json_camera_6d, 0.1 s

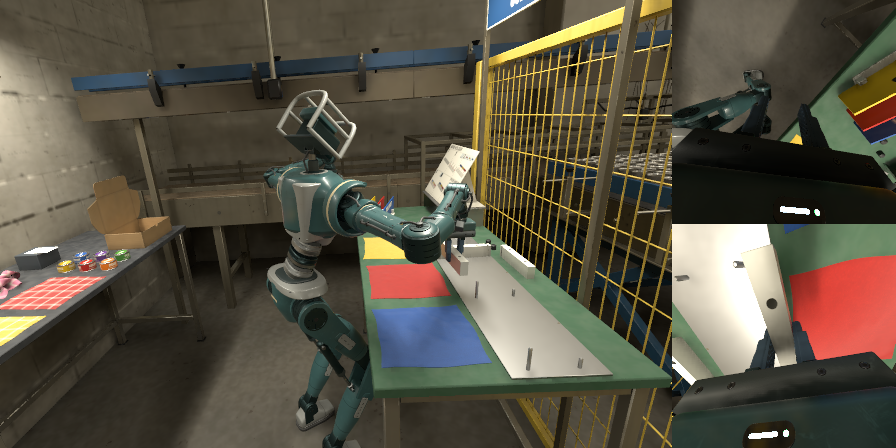R 375 105 1096, 6 95 31, -100 7 -1, 24. L -19 -119 1715, 6 96 29, 94 -15 30, 42. Base. Camera 559, -7 -95 -30
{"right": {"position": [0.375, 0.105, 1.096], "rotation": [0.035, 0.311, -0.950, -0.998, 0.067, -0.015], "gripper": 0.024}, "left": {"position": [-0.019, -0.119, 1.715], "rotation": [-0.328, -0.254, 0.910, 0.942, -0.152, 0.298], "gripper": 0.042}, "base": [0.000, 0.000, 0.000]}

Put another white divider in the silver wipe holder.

{"right": {"position": [0.380, 0.108, 1.086], "rotation": [-0.121, 0.318, -0.940, -0.991, 0.018, 0.134], "gripper": 0.000}, "left": {"position": [-0.020, -0.119, 1.715], "rotation": [-0.328, -0.254, 0.910, 0.942, -0.152, 0.298], "gripper": 0.042}, "base": [0.000, 0.000, 0.000]}
